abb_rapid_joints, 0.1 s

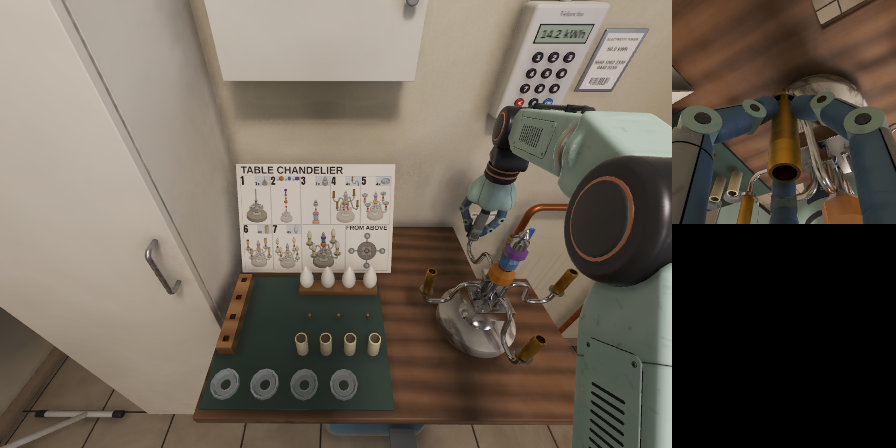R joints 13 29 68 3 74 136, 557 -121 179, 0 1 -100, -86 -52 0, 12, tips 0 -13 146, 12 7 146, -13 7 146. Torso joints 220. Base. Head 0 41. Camera 60 210 636, 75 0 -66, 0 -100 0
MoveAbsJ [12.7,28.9,67.7,2.8,73.7,135.5], vmax, fine, tool0;
g_MoveTo 12.5;
Set_thumb [0.0,-13.5,145.9];
Set_index [12.3,7.3,145.8];
Set_middle [-12.9,7.3,145.6];
Set_torso [219.7];
Set_base [0.0,0.0,0.0];
Set_head [0.0,41.0];

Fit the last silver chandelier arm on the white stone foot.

MoveAbsJ [12.6,29.2,68.4,2.7,72.8,135.5], vmax, fine, tool0;
g_MoveTo 0.0;
Set_thumb [0.0,5.7,134.9];
Set_index [-11.5,-6.7,128.8];
Set_middle [11.6,-6.4,128.4];
Set_base [-0.2,0.2,0.0];
